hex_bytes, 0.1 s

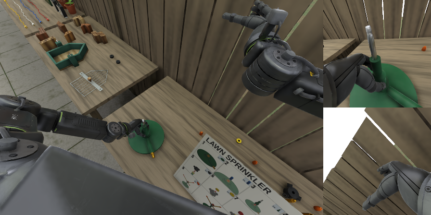R 202 169 403, -46 -1 89, 89 -5 46, 81, tips 13 -10 103, 18 89 104, 3 90 105, -11 90 102, -24 88 86. L -83 700 321, 51 85 -12, -24 1 -97, 31, tips 12 -16 104, 20 -58 105, 5 -60 105, -8 -34 50, -18 -33 45. Base. Camera 769, 0 83 56, 100 0 0

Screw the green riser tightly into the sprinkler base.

8008008008008008000008008008008008008008008008008008008008008008007EE8008017137F497BCDC800800800800800800800800800800800800800800800800800800
